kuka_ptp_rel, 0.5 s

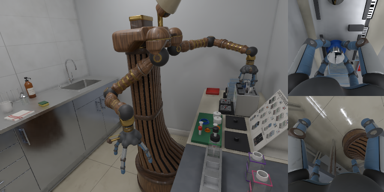R joints -6 -58 71 130 54 -97 -131, 3 -616 57, 0 0 -100, 0 100 0, 195, tips 0 -110 179, 109 0 179, 0 109 179, -109 0 179. L joints 53 94 -102 97 -88 78 -96, 704 327 210, 0 0 -100, -75 -66 0, 54, tips 0 36 178, 38 0 179, -1 -38 179, -38 1 179. Torso joints 362. Base. Camera 383 -1243 695, -37 86 -36, 93 36 -9

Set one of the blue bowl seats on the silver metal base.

R: PTP_REL {A1 -0.04, A2 0.01, A3 0.01, A4 0.03, A5 -0.01, A6 -0.04, A7 0.05}
L: PTP_REL {A1 -0.03, A2 -0.03, A3 -0.03, A4 -0.06, A5 -0.01, A6 -0.02, A7 -0.03}
L: GRIP(64.2)
L: SET_thumb({thumb_x 0.0, thumb_y 16.5, thumb_z 5.4})
L: SET_index({index_x 23.8, index_y 0.1, index_z 7.8})
L: SET_middle({middle_x 0.7, middle_y -22.5, middle_z 7.8})
L: SET_ring({ring_x -22.9, ring_y -0.4, ring_z 7.9})
